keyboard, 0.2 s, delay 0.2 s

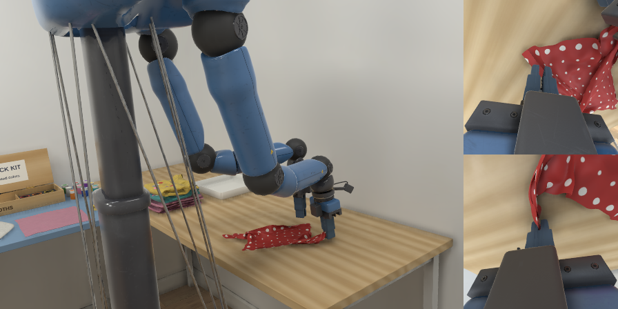R 270 544 1284, 12 99 6, -44 0 90, 3. L 200 512 1400, 4 100 -2, -52 0 -85, 8. Base. Camera 1368, -1 20 98, 100 7 0

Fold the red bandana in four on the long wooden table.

R> z3 L> d4 f13 w1
